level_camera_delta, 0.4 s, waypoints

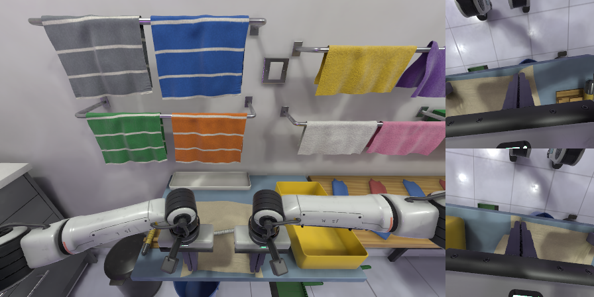R 93 551 233, 0 100 0, -100 0 0, 2. L -88 550 235, 0 100 0, -100 0 1, 2. Base. Head 0 32. Camera 572, 0 53 85, 100 0 0

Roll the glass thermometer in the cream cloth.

R500505480500500500502 L500505480500500500498 B500500500
